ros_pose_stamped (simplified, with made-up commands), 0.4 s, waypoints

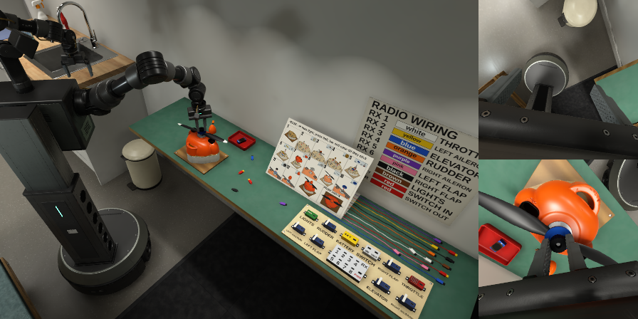R 94 -697 171, 0 -1 -100, -12 99 -1, 24. L 483 -40 289, 0 0 -100, 0 -100 0, 110. Base. Camera -1130 -772 1113, 72 -7 -69, -9 -100 0
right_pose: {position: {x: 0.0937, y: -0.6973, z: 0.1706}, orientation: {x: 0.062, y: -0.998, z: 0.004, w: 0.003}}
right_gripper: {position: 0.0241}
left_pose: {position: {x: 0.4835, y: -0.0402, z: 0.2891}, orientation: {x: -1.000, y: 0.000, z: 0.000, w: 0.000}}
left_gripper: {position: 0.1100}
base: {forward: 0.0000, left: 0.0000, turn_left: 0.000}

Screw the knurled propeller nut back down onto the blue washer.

right_pose: {position: {x: 0.0948, y: -0.6977, z: 0.1713}, orientation: {x: 0.043, y: -0.999, z: 0.002, w: 0.002}}
right_gripper: {position: 0.0001}
left_pose: {position: {x: 0.4838, y: -0.0408, z: 0.2892}, orientation: {x: -1.000, y: 0.000, z: 0.000, w: 0.000}}
